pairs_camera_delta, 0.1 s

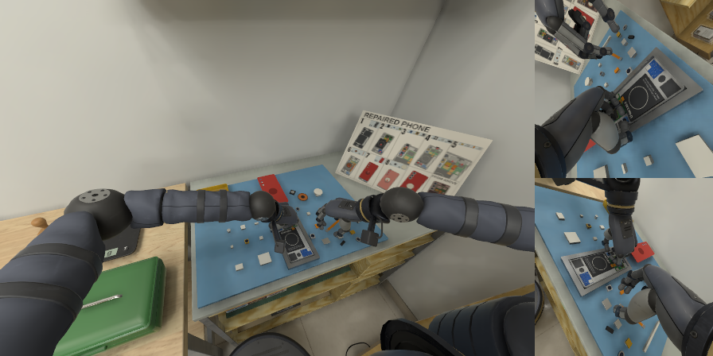R 193 158 550, 0 73 68, -74 -45 49, 30, tips 15 25 125, 23 69 125, 6 70 125, -10 40 66, -22 39 60. L 46 177 623, -20 58 79, -92 16 -35, 4, tips 17 -32 106, 19 -60 108, 7 -43 66, -10 -41 60, -21 -40 54. Base. Camera 1458, 0 -73 -68

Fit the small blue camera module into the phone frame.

R: position x=+0 y=+0 z=+0 grip=+1 thumb thumb_x=+1 thumb_y=-1 thumb_z=-1 index index_x=+0 index_y=+0 index_z=+0 middle middle_x=+0 middle_y=+0 middle_z=+0 ring ring_x=+0 ring_y=+0 ring_z=+0 little little_x=+0 little_y=+0 little_z=+0 | L: position x=+0 y=-4 z=-4 grip=+1 thumb thumb_x=+0 thumb_y=+0 thumb_z=+0 index index_x=+0 index_y=+0 index_z=+0 middle middle_x=+0 middle_y=+0 middle_z=+0 ring ring_x=+0 ring_y=+0 ring_z=+0 little little_x=+0 little_y=+1 little_z=+1 | base forward=+0 left=+0 turn_left=+0.0
